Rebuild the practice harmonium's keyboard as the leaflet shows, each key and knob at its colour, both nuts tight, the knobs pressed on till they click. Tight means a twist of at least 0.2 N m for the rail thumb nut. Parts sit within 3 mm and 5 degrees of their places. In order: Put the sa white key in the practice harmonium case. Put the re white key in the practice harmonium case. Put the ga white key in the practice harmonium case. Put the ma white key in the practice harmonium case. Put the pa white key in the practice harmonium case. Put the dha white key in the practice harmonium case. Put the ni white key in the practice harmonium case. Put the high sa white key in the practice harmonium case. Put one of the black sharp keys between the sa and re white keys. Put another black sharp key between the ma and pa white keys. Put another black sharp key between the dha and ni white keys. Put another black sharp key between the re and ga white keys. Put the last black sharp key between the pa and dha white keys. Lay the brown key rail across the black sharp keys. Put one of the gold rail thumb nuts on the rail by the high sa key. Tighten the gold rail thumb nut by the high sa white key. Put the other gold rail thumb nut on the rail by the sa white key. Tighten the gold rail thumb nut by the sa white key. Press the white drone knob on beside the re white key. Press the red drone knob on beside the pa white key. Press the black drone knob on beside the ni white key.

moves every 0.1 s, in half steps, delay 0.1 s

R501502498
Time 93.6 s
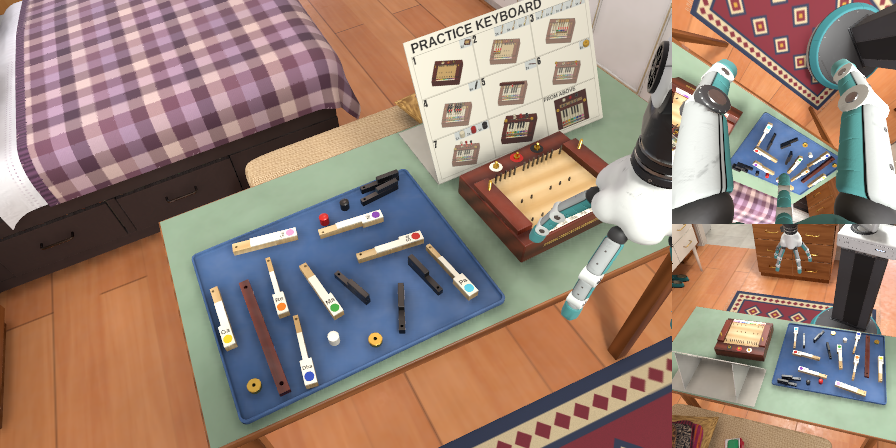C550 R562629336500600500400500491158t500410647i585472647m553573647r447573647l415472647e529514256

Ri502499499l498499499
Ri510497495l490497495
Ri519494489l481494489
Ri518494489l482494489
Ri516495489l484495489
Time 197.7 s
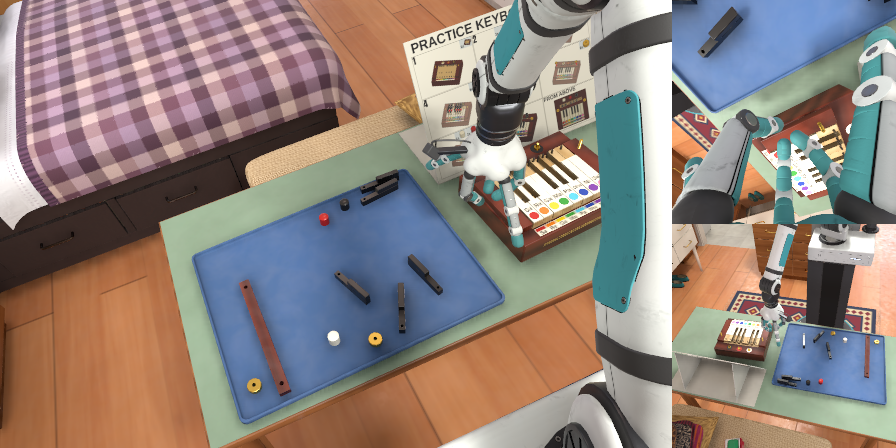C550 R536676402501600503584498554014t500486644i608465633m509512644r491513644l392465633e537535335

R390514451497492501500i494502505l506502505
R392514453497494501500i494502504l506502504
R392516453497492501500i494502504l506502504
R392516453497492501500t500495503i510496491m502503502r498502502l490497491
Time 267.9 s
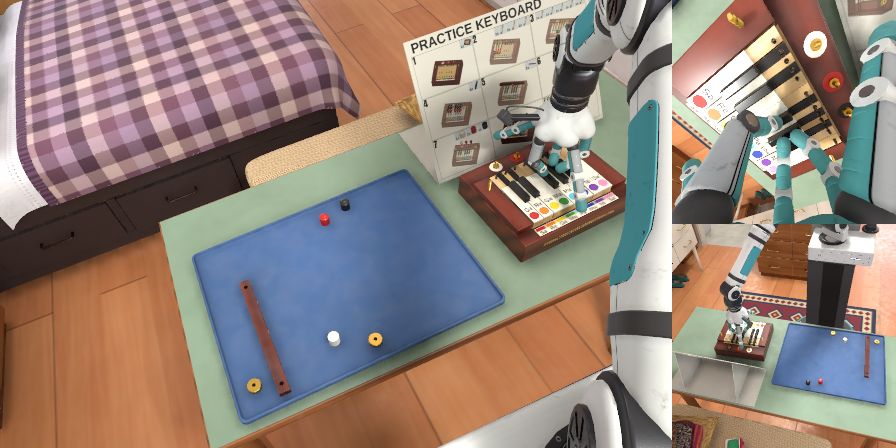C550 R577682425500600500590500544016t500483647i613463629m510513646r490513646l388463629e559555348

R482460491500488500500t500494500m504506500r496506500
R452460475500470500500r498503500
R420472462500452500500m501501500
R400490452500438500500r500499500
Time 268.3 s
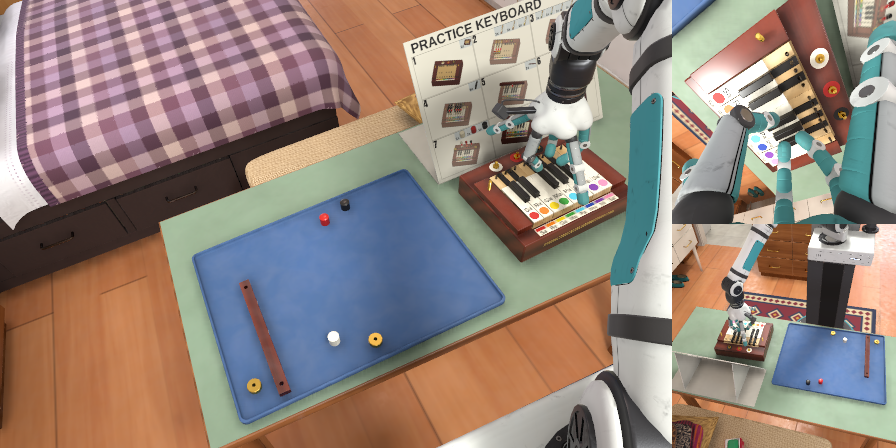C550 R570674422500600500582500558031t500477647i613463629m514519647r486519647l388463629e553546343

R391502449499432502500
R389504448499430502500
R389504448500430500500
R390504446500430500500
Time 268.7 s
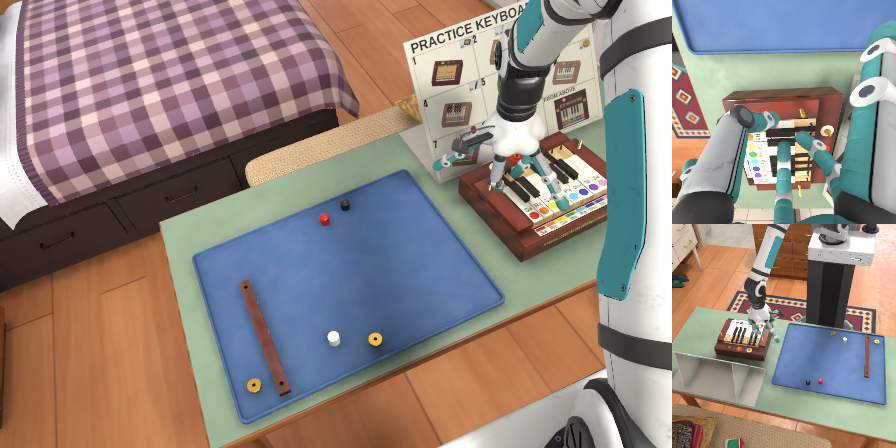C550 R545674411500600500541500591030t500477647i613463629m514519647r486519647l388463629e542539338

R390506446499430502500
R390508446499430502500
R389510448500432500500
R389510448500432500500
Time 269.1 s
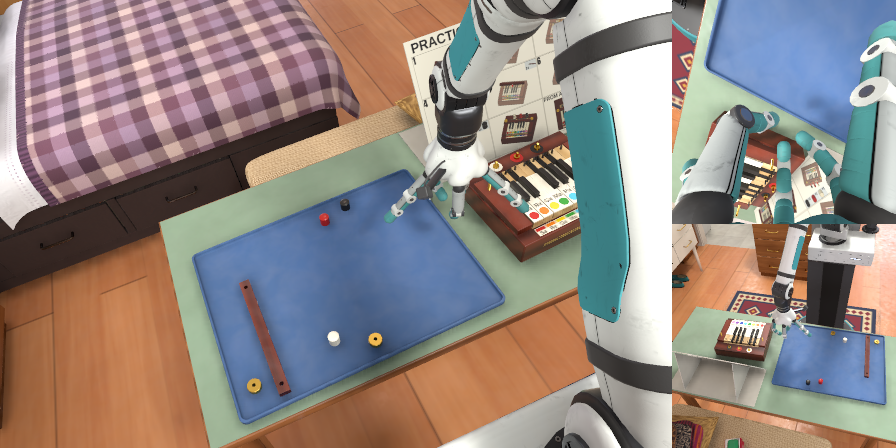C550 R521675399500600501488499599030t500477647i613463629m514519647r486518647l388463629e530535333

R390512446497430501500
R391512449499430502500
R391512449499432502500
R392512447499432502500
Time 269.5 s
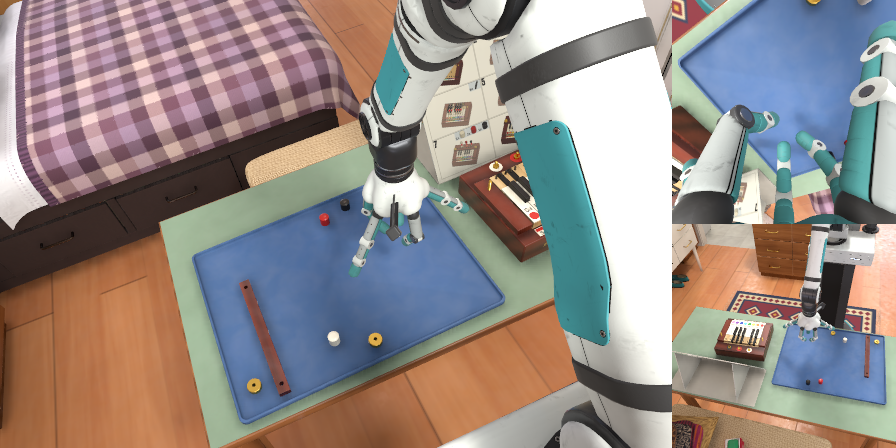C550 R496677388500600500439500579030t500477647i613463629m514519647r486518647l388463629e517535329

R392514447499430502500
R391516449499430502500
R391516449500432500500
R391516449500432500500
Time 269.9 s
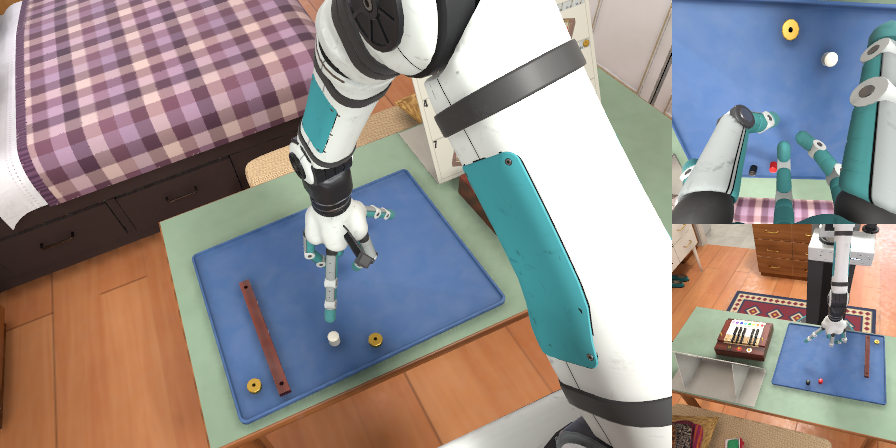C550 R471680377500600500407500536030t500477647i613463629m514519647r486518647l388463629e504538325

R392518447499432502500
R393520450499432502500
R402520453499438502500
R418522462499448502500
